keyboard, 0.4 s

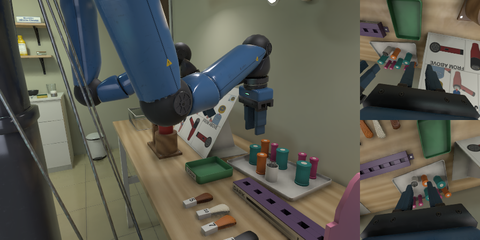R 216 202 636, 7 99 9, -31 -6 95, 37. L 97 185 779, 43 90 5, -26 7 96, 30. Base. Camera 377, -1 26 97, 100 3 0

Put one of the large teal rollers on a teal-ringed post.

R> d84 f40 s19 k3 q5 j2 z14
